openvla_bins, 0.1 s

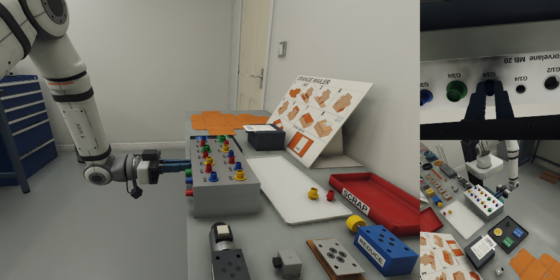R -67 70 588, 99 -3 11, -12 -33 94, 12. Base. Camera 1114, 1 -94 -34

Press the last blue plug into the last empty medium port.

128 128 128 128 128 128 62 128 128 128
